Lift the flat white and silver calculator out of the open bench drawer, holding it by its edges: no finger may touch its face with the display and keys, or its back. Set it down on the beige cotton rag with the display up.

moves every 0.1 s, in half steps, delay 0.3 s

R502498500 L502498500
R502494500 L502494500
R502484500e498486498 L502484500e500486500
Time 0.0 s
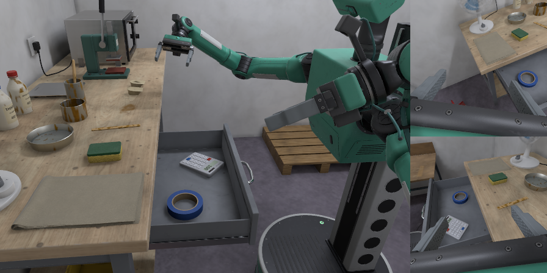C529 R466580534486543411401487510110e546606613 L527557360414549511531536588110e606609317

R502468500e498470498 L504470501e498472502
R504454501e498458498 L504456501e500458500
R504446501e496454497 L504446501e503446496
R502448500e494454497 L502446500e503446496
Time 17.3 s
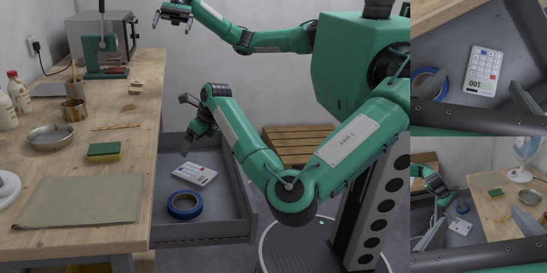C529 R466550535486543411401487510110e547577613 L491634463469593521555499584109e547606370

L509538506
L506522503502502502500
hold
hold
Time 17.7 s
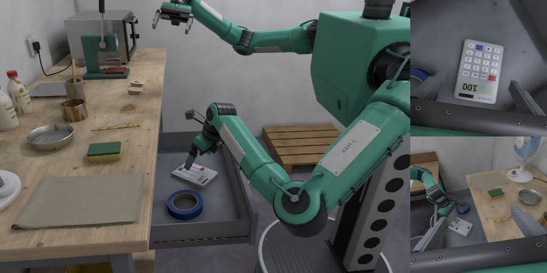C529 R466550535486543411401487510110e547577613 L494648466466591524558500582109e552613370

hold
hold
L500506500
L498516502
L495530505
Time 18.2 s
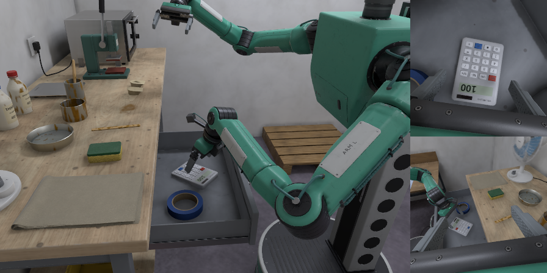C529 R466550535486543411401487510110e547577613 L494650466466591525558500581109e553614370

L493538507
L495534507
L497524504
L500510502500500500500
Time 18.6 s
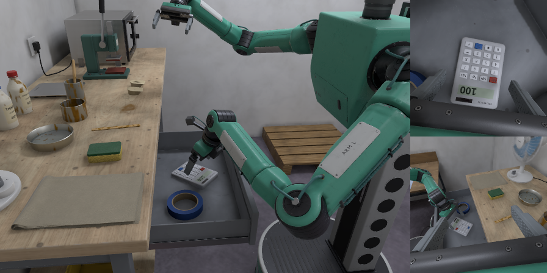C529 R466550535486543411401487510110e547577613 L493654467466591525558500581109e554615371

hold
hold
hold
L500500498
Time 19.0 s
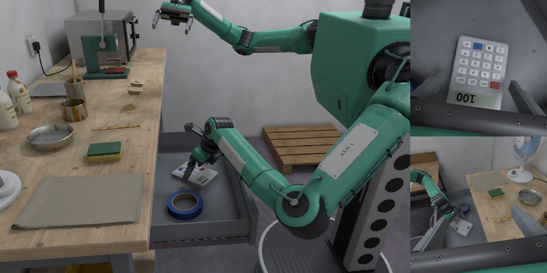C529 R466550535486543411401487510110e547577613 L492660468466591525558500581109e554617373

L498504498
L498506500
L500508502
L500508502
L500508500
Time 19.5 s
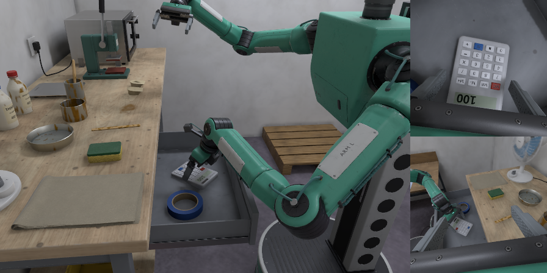C529 R466550535486543411401487510110e547577613 L492660468466591524558500581109e554618373

L500506500
L500508500
L500508500
L500508502
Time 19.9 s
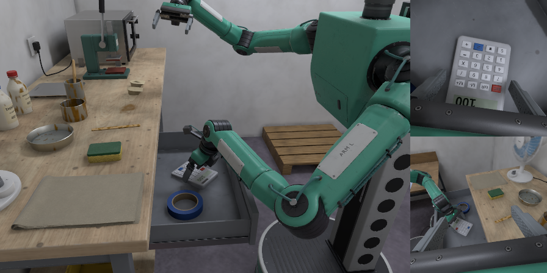C529 R466550535486543411401487510110e547577613 L491662469466591525558500581109e555618374

L500506502
hold
hold
L501498496500500500494
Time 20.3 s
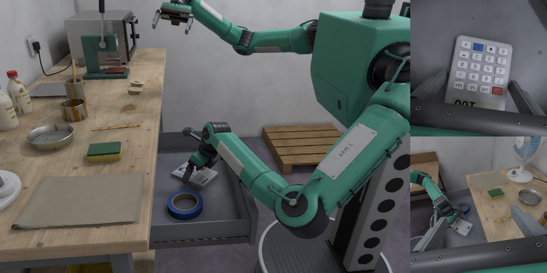C529 R466550535486543411401487510110e547577613 L491665469466591525558500581109e555619374

hold
L500498498500500500494
hold
L502498500500500500494
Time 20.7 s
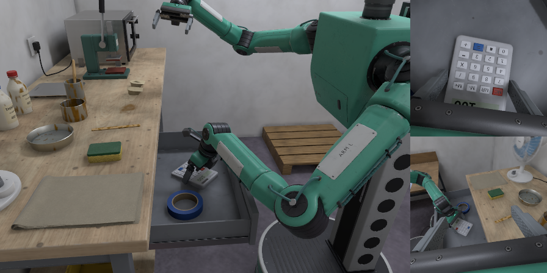C529 R466550535486543411401487510110e547577613 L491665469466591524558500581103e555619374

hold
hold
hold
L502490498
L502480498
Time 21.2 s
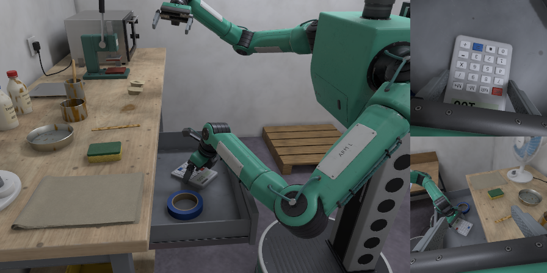C529 R466550535486543411401487510110e547577613 L490665469466591524558500581099e555619375

L502464498
L502452498
L502444498
L502448498
L502460500
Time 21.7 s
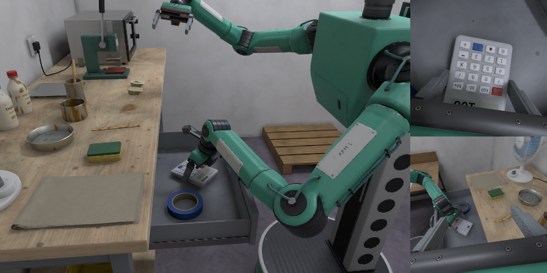C529 R466550535486543411401487510110e547577613 L491661469466591524558500581099e554618374

L502474500
L502486498
hold
hold
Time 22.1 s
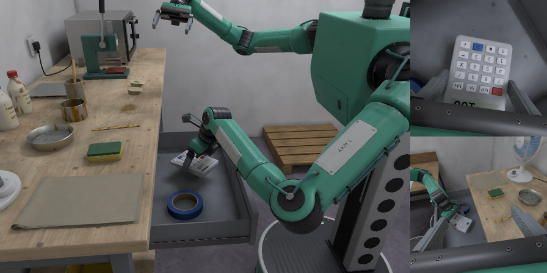C529 R466550535486543411401487510110e547577613 L490651469466591524558500581099e551614374

hold
L503490492
L505478485
L505460472500496500500
L504444462500494500500
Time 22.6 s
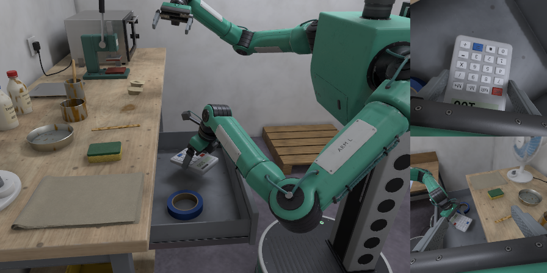C529 R466550535486543411401487510110e547577613 L490650469466591524558500581099e551614374

L505428450500494500500
L508420443500494500500
L505416438500492500500
L499416437500492500500
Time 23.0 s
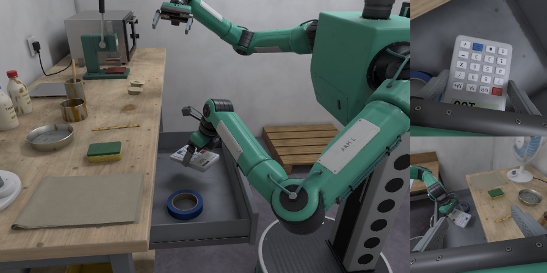C529 R466550535486543411401487510110e547577613 L491642464466591524556500583099e551611369

L487420433500490500500
L476428429500490500500
L460440426500490500500
L446454426500488500500
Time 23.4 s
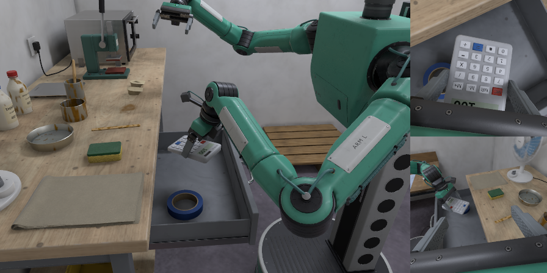C529 R466550535486543411401487510110e547577613 L491625451464591522552500585099e551602360

L433468430500488500500
L424480432500488502500
L419490437500488502500
L417494437500488502500
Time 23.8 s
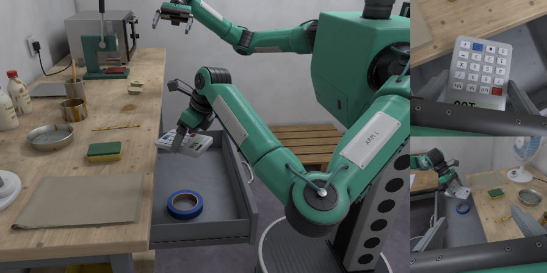C529 R466550535486543411401487510110e547577613 L483612436463591519545500589099e552595353

L419496439500490500500
L419498441500490500500
L419498441500488502500
L417500439500488502500
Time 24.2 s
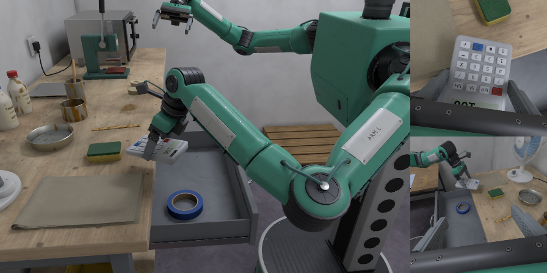C529 R466550534486543411401487510110e547577613 L465610422462591515537500593099e550590353

L419504441500490502500
L422512444500490502500
L428522449500492502500
L435530452500492502500
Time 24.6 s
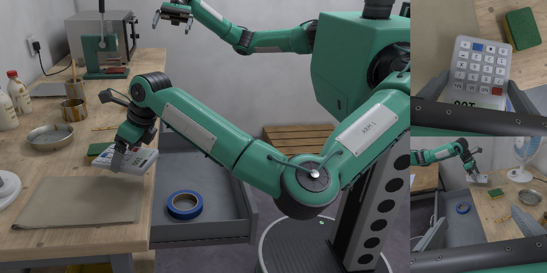C529 R466550534486543411401487510110e547577613 L446610409461591512529499596099e545586357

L446536460500494502500
L459540469498496502500
L473532479
L486520489500498502500
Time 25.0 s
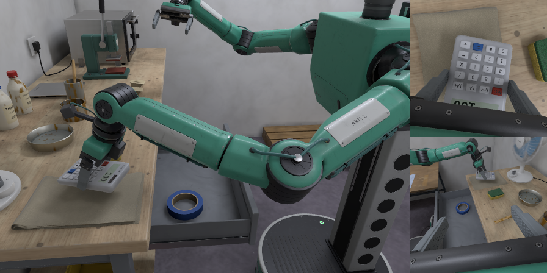C529 R466550534486543411401487510110e547577613 L430615397460591510523499597099e539583363

L495508495
hold
hold
hold
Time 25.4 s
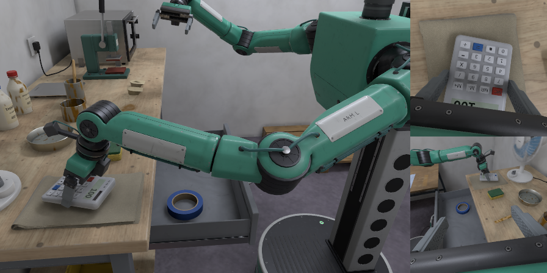C529 R466550534486543411401487510110e547577613 L423622392459591509521500598099e537582368

L504498499
hold
L504502499
L502506500
L502508500
L502508498
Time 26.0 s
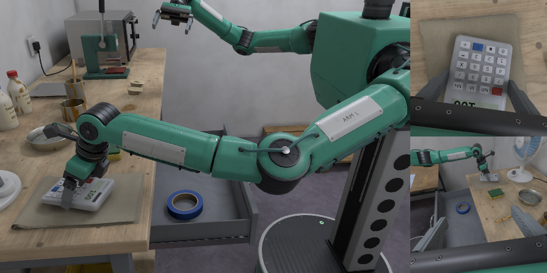C529 R466550535486543411401487510110e547577613 L423622392459591509521500598099e537583369

L504508499
L504506499
L502506498
L502508498
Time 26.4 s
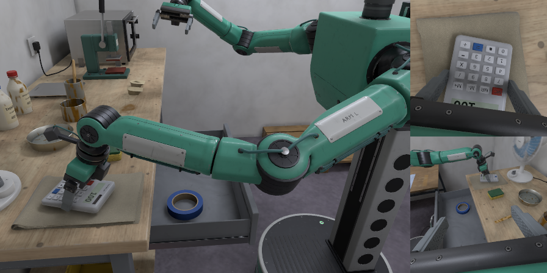C529 R466550535486543411401487510110e547577613 L423624392459591509521500598099e537583369

L504508501
L502498498
L502496498
hold
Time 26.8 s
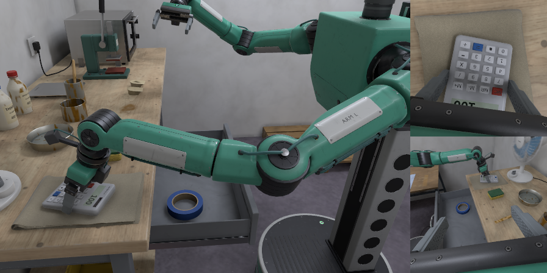C529 R466550534486543411401487509110e547577613 L423626392459591509521500598099e537584369

hold
L504498499
hold
L502498500500500500511
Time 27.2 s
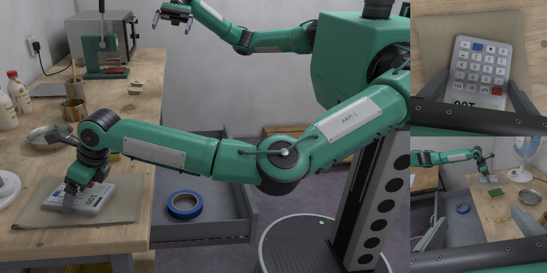C529 R466550534486543411401487509110e547577613 L423626392459591509521500598099e537584369

hold
hold
hold
hold
L505488497
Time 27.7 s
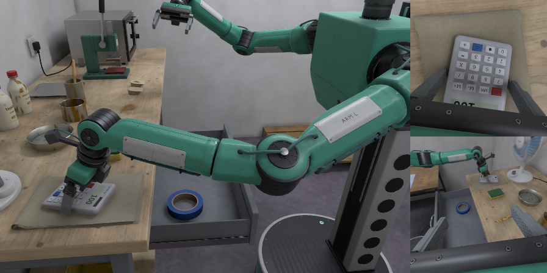C529 R466550535486543411401487510110e547577613 L423626393459591509521500598110e536584369

L509474497
L513452498
L519434497
L528418493
L538416490
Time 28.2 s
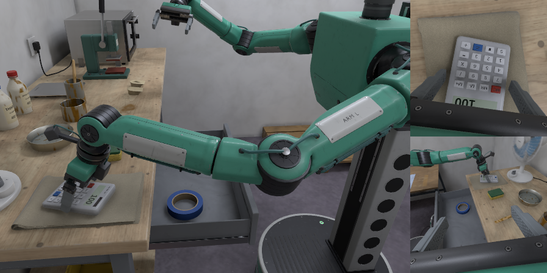C529 R466550534486543411401487510110e547577613 L424623392459591509521500598110e537583368

L540420491
L536428492
L525450494
L517470497
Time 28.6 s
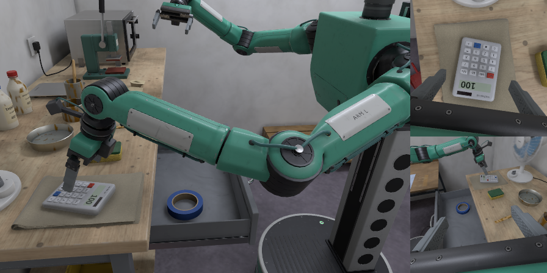C529 R466550535486543411401487509110e547577613 L430606391459591508521500598110e539578362

L511484498
L504494499
hold
hold
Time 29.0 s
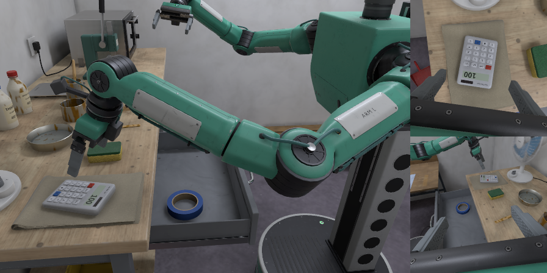C529 R466550534486543411401487510110e547577613 L434596390459591509521500598110e541574357

hold
hold
hold
hold
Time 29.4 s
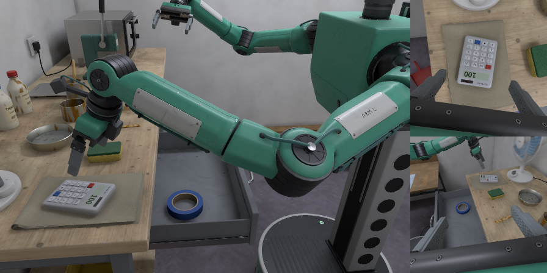C529 R466550534486543411401487509110e547577613 L434596390459591509521500598110e541574357

hold
hold
hold
hold
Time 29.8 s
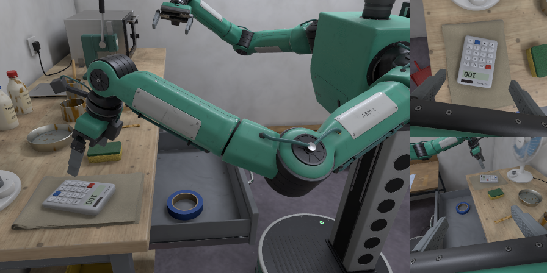C529 R466550534486543411401487509110e547577613 L434596390459591509521500598110e541574357

done
